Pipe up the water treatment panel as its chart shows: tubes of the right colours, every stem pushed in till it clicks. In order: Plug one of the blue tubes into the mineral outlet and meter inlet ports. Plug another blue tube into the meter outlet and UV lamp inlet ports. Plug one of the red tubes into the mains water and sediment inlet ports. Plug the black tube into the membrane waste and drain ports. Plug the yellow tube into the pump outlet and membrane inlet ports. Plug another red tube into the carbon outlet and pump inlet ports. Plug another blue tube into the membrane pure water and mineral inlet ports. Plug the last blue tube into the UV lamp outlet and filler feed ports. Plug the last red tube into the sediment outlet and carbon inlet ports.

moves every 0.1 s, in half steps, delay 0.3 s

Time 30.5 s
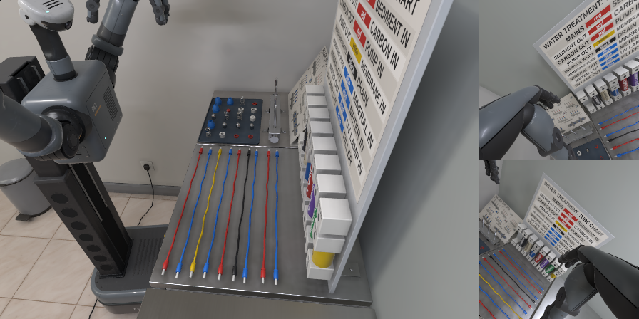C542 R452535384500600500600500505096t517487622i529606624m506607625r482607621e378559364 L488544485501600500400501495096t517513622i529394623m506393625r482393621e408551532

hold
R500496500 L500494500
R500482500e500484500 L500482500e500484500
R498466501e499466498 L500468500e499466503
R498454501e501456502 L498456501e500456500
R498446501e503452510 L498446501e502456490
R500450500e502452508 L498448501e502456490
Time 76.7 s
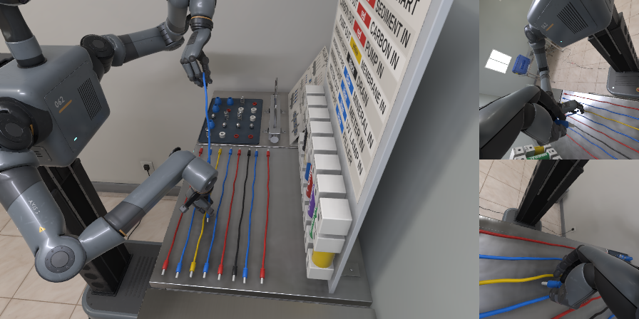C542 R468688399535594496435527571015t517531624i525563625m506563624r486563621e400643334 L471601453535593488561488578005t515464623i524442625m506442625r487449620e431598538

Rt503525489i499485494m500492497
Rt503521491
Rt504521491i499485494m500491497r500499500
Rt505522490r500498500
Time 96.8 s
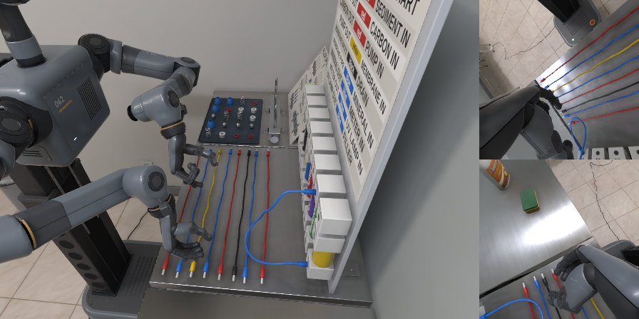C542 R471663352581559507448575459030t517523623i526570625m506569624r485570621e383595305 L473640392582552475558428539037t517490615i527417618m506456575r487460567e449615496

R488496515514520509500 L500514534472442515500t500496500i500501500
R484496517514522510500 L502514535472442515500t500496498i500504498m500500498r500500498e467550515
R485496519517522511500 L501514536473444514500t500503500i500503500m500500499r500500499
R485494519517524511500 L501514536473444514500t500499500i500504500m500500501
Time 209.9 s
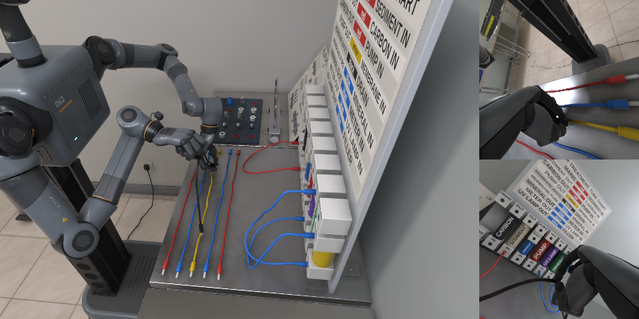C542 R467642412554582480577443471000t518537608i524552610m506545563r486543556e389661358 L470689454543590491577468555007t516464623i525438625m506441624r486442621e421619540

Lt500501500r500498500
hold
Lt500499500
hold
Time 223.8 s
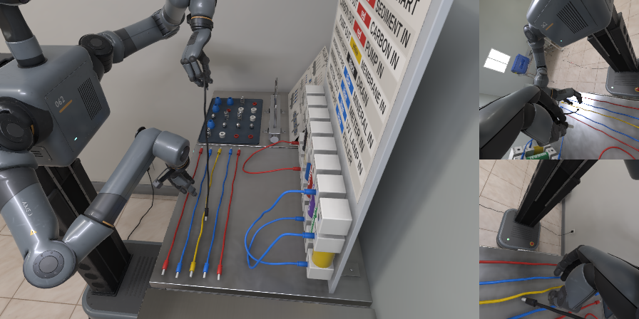C542 R455671406542591497435533568029t517524623i526569624m506569624r485570621e398641330 L471601453535593489561486578004t515463623i524443625m506441625r487450620e427588542

R511514492501502502500
R527534486500502504500
R541550479499504507500e506508512
R541552479499504507500e506510515
R531548486500502504500
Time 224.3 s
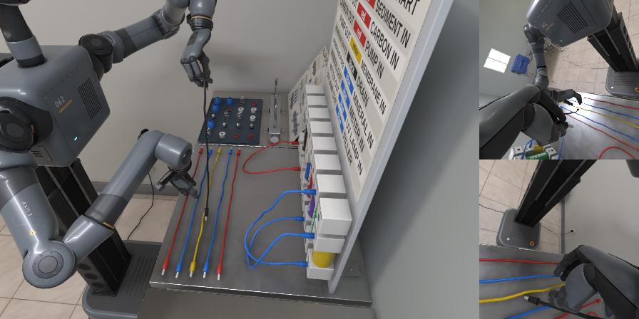C542 R457673404541591497435532569029t517524623i526569624m506569624r485570621e397641330 L471601453535593489561486578004t515463623i524443625m506441625r487450620e427588542

R521540493
R514532497
R506520499
R503510501
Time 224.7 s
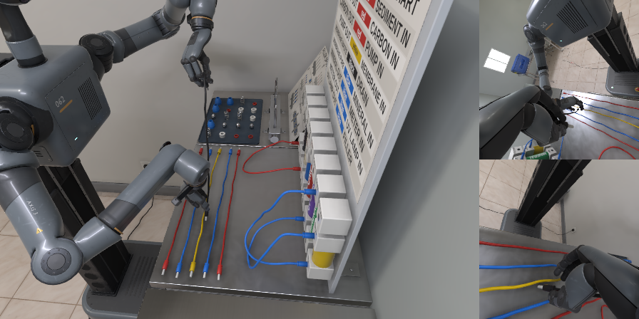C542 R465684401536593496435529570029t517524623i526569624m506569624r485570621e399643332 L471601453535593489561486578004t515463623i524443625m506441625r487450620e427588542

hold
hold
R500500500
hold
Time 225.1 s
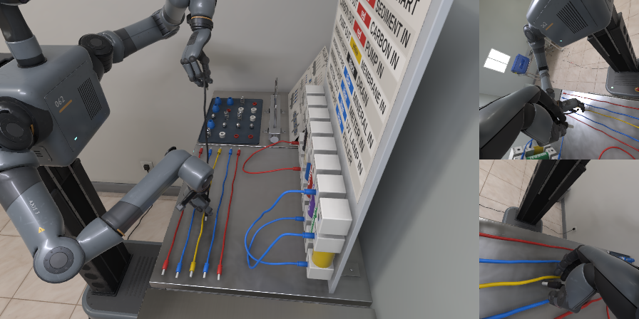C542 R467688400537593496435529570029t517524623i526569624m506569624r485570621e399643333 L471601453535593489561486578004t515463623i524443625m506441625r487450620e427588542

hold
Rt500501500i500499500m500499500r500499500
Rt500507500i499494500m500493500r501494500
Rt500511500i499489500m500488500r501489500
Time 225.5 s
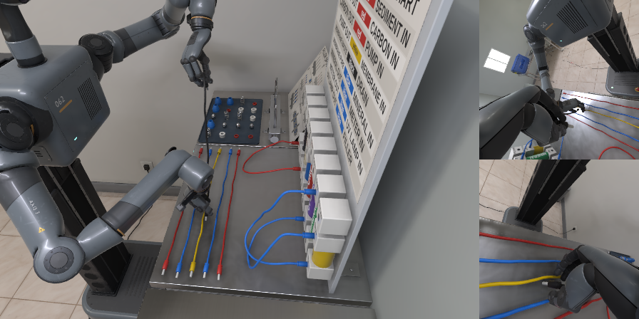C542 R467688400537593495435529570029t517524623i526569624m506569624r485570621e399643333 L471601453535593489561486578004t515463623i524443625m506441625r487450620e427588542

Rt500506500i499493500m500495500r501495500
Rt501510498i500495499m500498499r501494500
Rt500501500i500497500m500497500r500497500
Rt500499500i500499500m500499500r500495500
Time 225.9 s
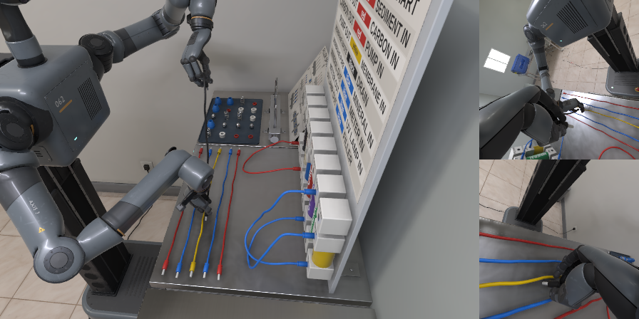C542 R467688400537593495435529570013t517532623i525562625m506561625r486562621e399643333 L471601453535593489561486578004t515463623i524443625m506441625r487450620e427588542

Rt501508497i499493498m500498499
Rt502520492i499489495m500496497
Rt503526489i499486494m500494497
Ri499486494
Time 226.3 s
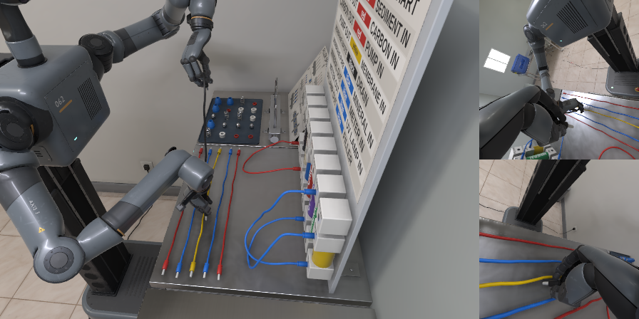C542 R467688400537593496435529570009t517533623i525559625m506559624r487557621e399643333 L471601453535593489561486578004t515463623i524443625m506441625r487450620e427588542

Rt503518493i499487495r500499500
Rt504515494i499488496
Rt504516494
hold
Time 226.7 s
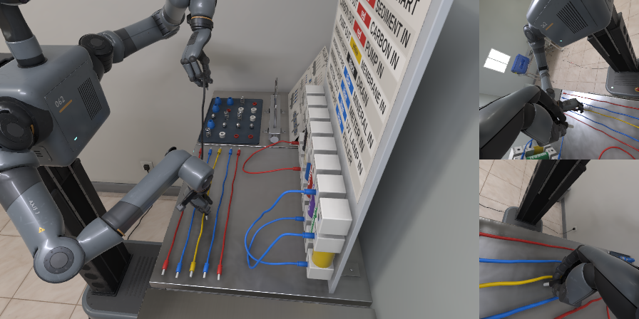C542 R467688400537593495435529570004t516538622i525559624m506559623r487556621e399643333 L471601453535593489561486578004t515463623i524443625m506441625r487450620e427588542

Rt503515494m500495498
hold
Rt503515495
Rt503514495
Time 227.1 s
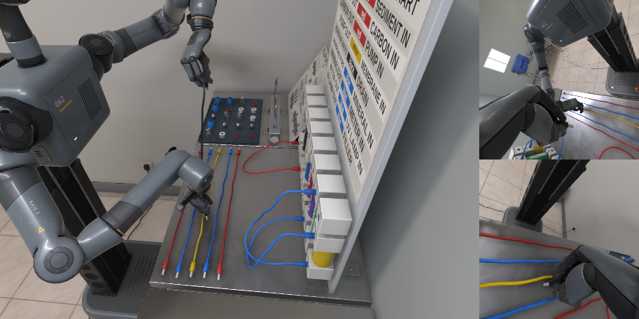C542 R467688400537593496435529570005t517538622i525559624m506559623r487555621e399643333 L471601453535593489561486578004t515463623i524443625m506441625r487450620e427588542

hold
hold
hold
hold
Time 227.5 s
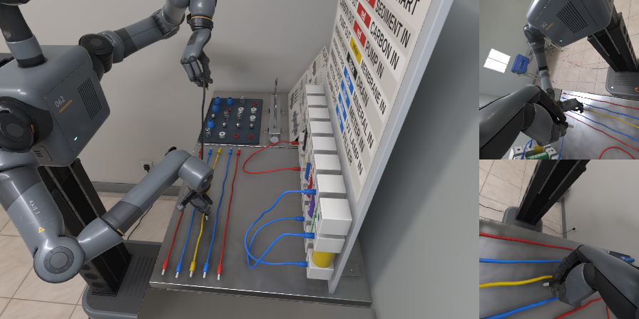C542 R467688400537593495435529570005t517537622i525559624m506559623r487555621e399643333 L471601453535593489561486578004t515463623i524443625m506441625r487450620e427588542

Rt503514495i499489496
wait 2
R500496500t503513496i499490496m500496499 L501500502
R500490500t503512496 L502502504503504496500
R502472499t502511497i499491497m500497499 L510506511511516490500
R502454499498496496500 L518510518519526485500
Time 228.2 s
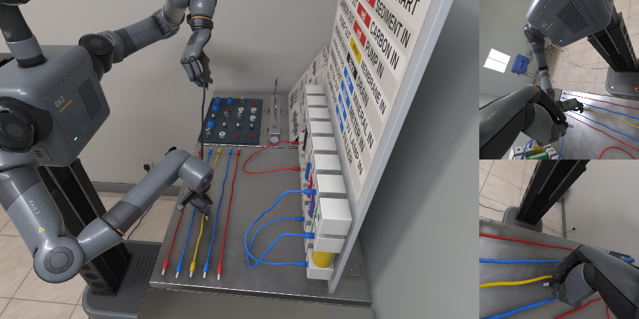C542 R467688400537593495435529570005t517537622i525559624m506559623r487555621e399643333 L471601453535593489561486578004t515463623i524443625m506441625r487450620e427588542

R506440503496490488500i499492497 L524514524527536479500
R510436506492482477500i499490496m500495498r500498500 L527518531534544474500
R516440510489472465500t502513496i499491497m500496499 L529518534535546473500
R519446510484464456500 L529518534537546472500e509490491
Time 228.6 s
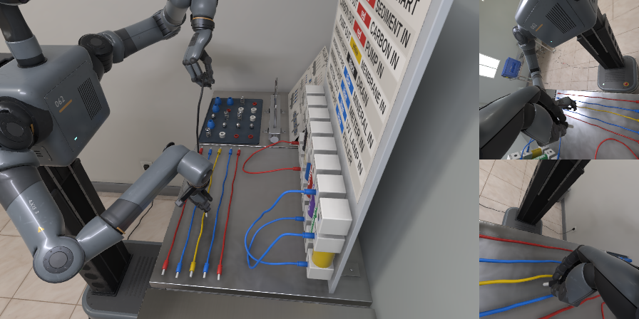C542 R467682400538592496435530569006t517537623i525559624m506558624r487555621e401642333 L474602455540591492568476569004t515463623i524443625m506441625r487450620e429588540

R522450511482462453500 L529518534536546470500e497474499
R523452510484462452500 L530518536536546470500e489476508
R525452509484460452500 L530518536537548472500e490488507
R523452510482460453500 L530520536537548472500
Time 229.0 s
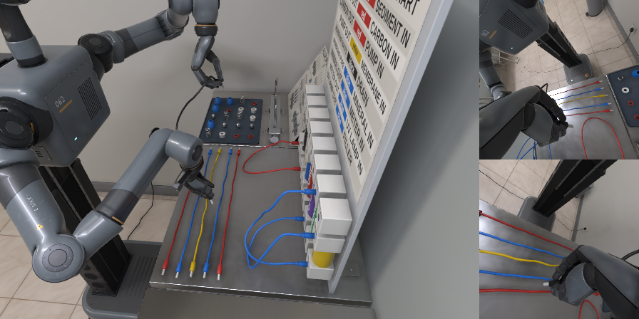C542 R471669402560580498433552552005t517537623i525559625m506558624r487553621e404637330 L481606462557582498578447533004t515463623i524443625m506441625r487450620e432587537

R525454509484462452500 L532522535534546471500
R527454509484462452500 L531520538534546471500
R527454509484462452500t502514495i499489497m500494498r500499500 L531520538537546472500
R531454508484462452500t502516494i499488496 L531520538537546472500
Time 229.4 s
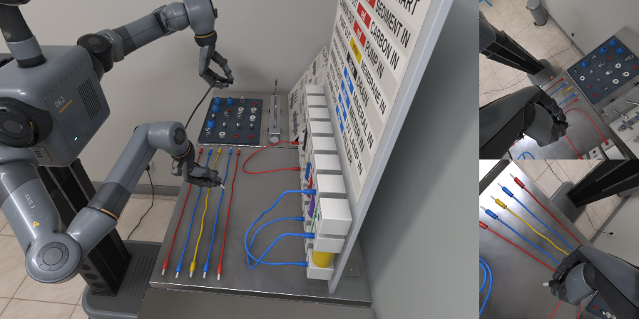C542 R477657405584553511445580524005t517537623i525559625m506559625r487553621e405632326 L488610470572569495568428489004t515463623i524443625m506441625r487450620e429584539

R545462504486468460500t503518493i499487495m500493497 L533520537534546471500
R561472500489476470500t503518493e505490497 L537520537533546472500
R581486496493486483500e521494510 L553516529528538476500
R599496491499494494500e538490521 L570512518520526483500
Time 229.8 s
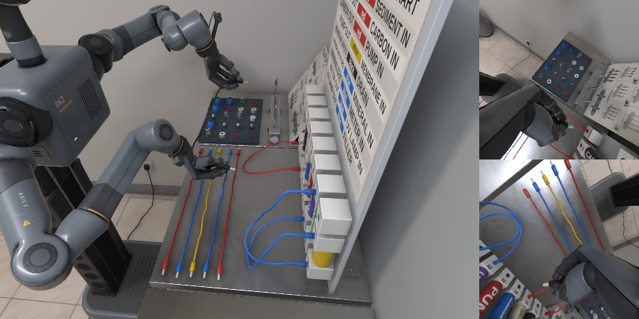C542 R483648407592527530470595504005t516537623i525559625m506559625r487553621e402627321 L495613477582556486545424453004t515463623i524443625m506441625r487450620e423585544

R607500489e546488528 L592508504511514490500
R607502489500500500500e550490535 L605506493
R596504498 L598506485
R578504507 L581510483
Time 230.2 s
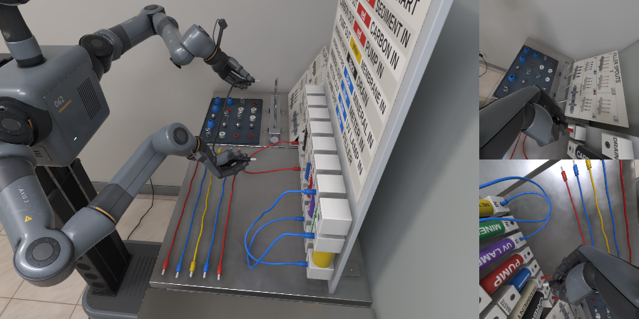C542 R501641407590512543490599493005t516537623i525558625m506558625r487552621e407624323 L507616483585544472510433426004t515463623i524443625m506441625r487450620e418586548

R556502521 L558518481499500498500
R539500532 L540522477
R532502535 L532526474
R531504533 L529526474t503484494i499512495r500499500
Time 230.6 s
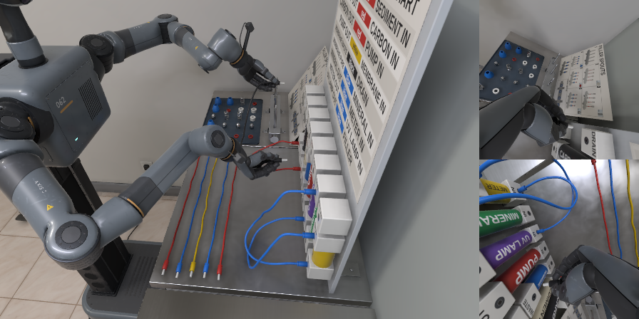C542 R523642407589512543490599493005t516537623i525558625m506558625r487552621e417622331 L528618481585544471508435425004t515463623i524443625m506441625r487450620e430592540

R528504528t503516494i499489496m500494497 L526526477t503487496i499511496m500506498r500499501
R521502523t502512496i499491497m500495498 L520520483
R510502515 L511510490
R504500507i499490497 L503502496r500501500
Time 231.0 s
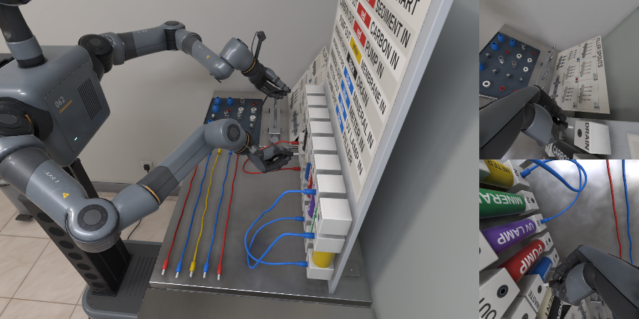C542 R531642414590512543490599493005t516537623i525558625m506558625r487552621e424622340 L536624475585544470508435425004t515463623i524443625m506441625r487450620e436596533

R499498503t502513496r500499500
Rm500494498 L497500499
hold
hold
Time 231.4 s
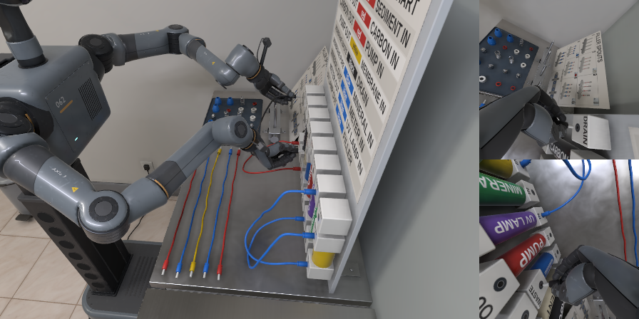C542 R534643417590512543490599493005t516537623i525559625m506559625r487552621e427621344 L539627473585544470508434425005t515464623i524443625m506442625r487449621e438598530

hold
hold
hold
hold
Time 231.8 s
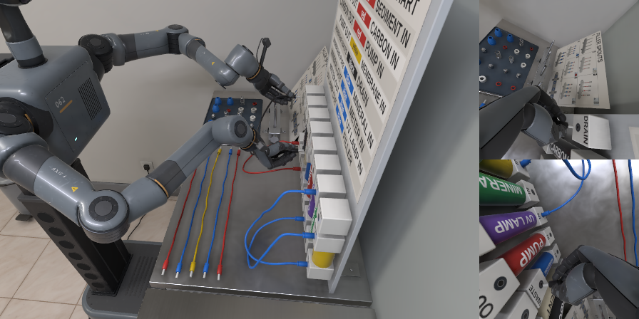C542 R534643417590512543490599493005t516537623i524558625m506558625r487551621e427621344 L539627473585544470508434425005t515464623i524443625m506442625r487450620e438598530

hold
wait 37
R503500501501500506500 L504500500501500497500
R505500502502502512500 L509500500
R511500503500502513500t503515495i499489496m500494497 L512500498500502496500
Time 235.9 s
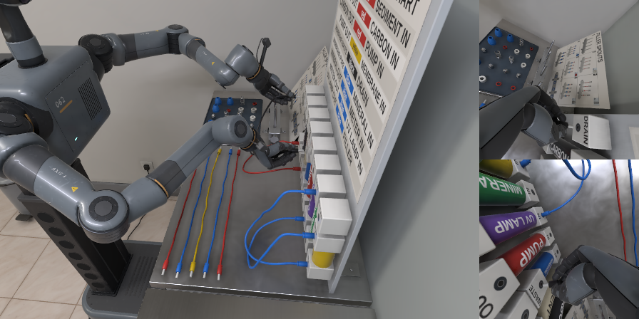C542 R534643417590512543490599493005t516537623i524558625m506558625r487551621e427621344 L539627473585544470508434425005t515464623i524443625m506442625r487450620e438598530

R513500504500502513500t503514495i499490496 L515500499
R511500503 L513502500499500498500
R510500502 L511502499
R506500499 L508500498
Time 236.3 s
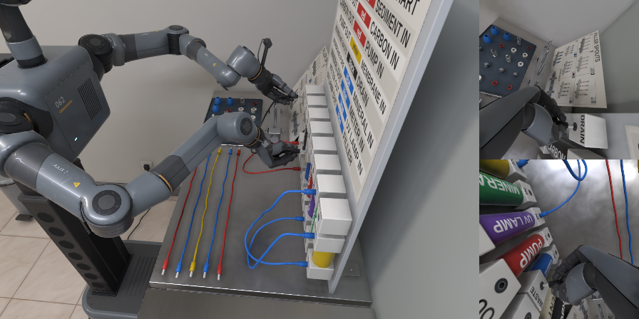C542 R536643418589519542482598494005t516537623i524558625m506558625r487551621e429619346 L541627473586541470505434425005t515464623i524443625m506442625r487450620e439598529

R506502499 L508498498t503484495i499511496r500501500
R504502500 Lt504482494i499512495m500506497
Lt504480493i499514495m500507497r500502499
hold
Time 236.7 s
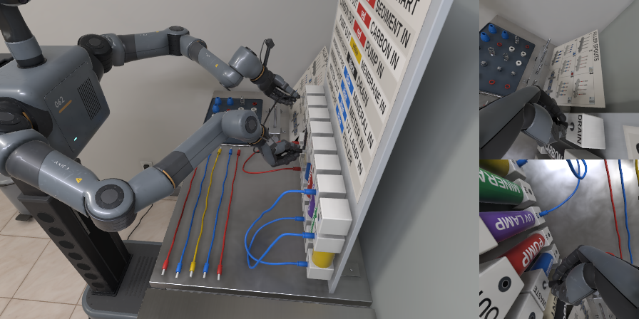C542 R537643418589520541480598495005t516537623i524558625m506558625r487551621e431618348 L543627472586541470505434425004t515463623i524443625m506442625r487450620e439599528

hold
Lt505480492
hold
R507504501
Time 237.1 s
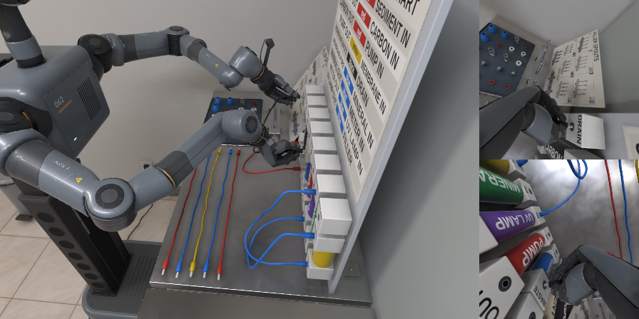C542 R538643418589520541480598495005t516537623i524558625m506558625r487551621e431618348 L543627473586541470505434425004t515463623i524443625m506442625r487451620e440599528

L508502498
Rt503515495i499490497
Rt503517494i499488496m500493497
Rt503515495i499489497m500494498
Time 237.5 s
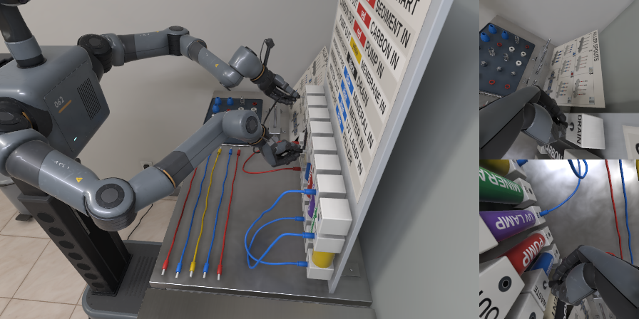C542 R538643418589520541480598495005t516537623i524558625m506558625r487551621e431618348 L543627473586541470505434425004t515463623i524443625m506442625r487451620e440599528

R506504499t503520493i499487495m500492497
R509504500t505530487i498481492m500489495r500499500
R512504498t505531486i498480491
R515502499
R515502499m500488494
